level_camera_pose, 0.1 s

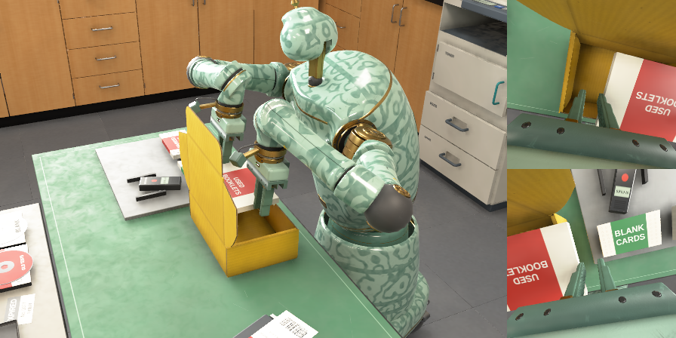R -76 699 1274, -13 99 -4, -39 -2 92, 23. L 20 701 1053, -12 99 -6, -40 1 92, 23. Base. Camera 1582, 0 50 87, 100 0 0
R481675569487599496461498592023 L505675513488599494460501592023 B500500500

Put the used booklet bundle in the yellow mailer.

R487674556487599493460501592027 L509675503487599495461500592027
